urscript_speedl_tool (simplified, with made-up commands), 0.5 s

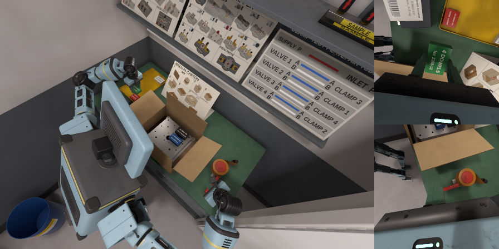R 205 902 173, -21 84 51, 73 -22 65, 0. L -239 958 796, 2 100 -1, 64 -1 76, 44. Base. Camera 2038, 10 87 49, 99 -11 0

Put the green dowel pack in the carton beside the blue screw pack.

right: speedl(in_tool([0.000, 0.000, 0.000, 0.00, 0.00, 0.00]), a=5)
right: rq_move(255)
left: speedl(in_tool([-0.212, -0.066, -0.003, 0.01, 0.00, 0.00]), a=5)
left: rq_move(179)
set_base([0.000, 0.000, 0.000])
